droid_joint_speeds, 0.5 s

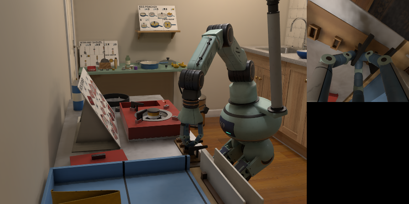R joints -41 42 68 -8 61 -39, 450 406 48, 0 0 -100, 12 99 0, 3, tips 0 -13 146, 7 5 144, -5 5 145. Torso joints 180. Base. Camera 917 1371 535, -30 -91 -29, -95 31 0

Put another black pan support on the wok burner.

[-0.01, -0.06, -0.03, 0.00, 0.09, 0.05, 0.92, 0.000, 0.010, -0.007, -0.011, -0.006, -0.011, 0.012, -0.006, -0.013, 0.000, 0.000, 0.000, 0.000]
